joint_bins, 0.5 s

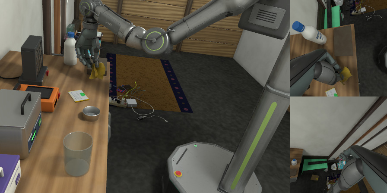R joints 132 14 22 15 -114 20, 674 -22 1725, 0 0 -100, 100 0 0, 114, tips 18 -13 147, 25 124 148, 5 125 149, -15 125 145, -33 123 122. L joints 36 26 69 25 -105 -20, 643 431 886, -56 22 -80, -75 28 60, 0, tips 18 -45 149, 24 -62 150, 5 -61 151, -15 -58 145, -32 -60 130. Torso joints 841. Camera -11 1275 1365, 36 -79 -50, -85 -49 17

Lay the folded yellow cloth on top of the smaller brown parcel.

128 128 128 128 128 128 255 128 128 128 128 128 128 128 128 128 128 128 128 128 128 128 131 120 126 120 124 65 0 128 128 128 128 128 128 128 128 128 128 128 128 128 128 128 128
